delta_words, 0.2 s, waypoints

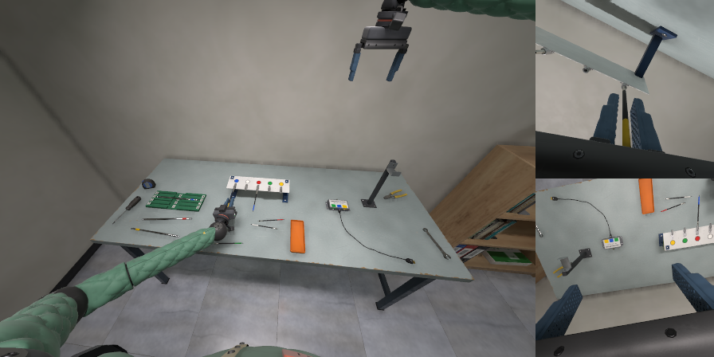R 328 138 639, 0 100 0, -100 0 4, 110. L -211 762 664, 12 9 99, -97 21 10, 16. Camera 880, 0 67 74, 100 0 0

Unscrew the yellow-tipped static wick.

R right 0 tipaway 0 L left 2 tipaway 3 tipleft 30
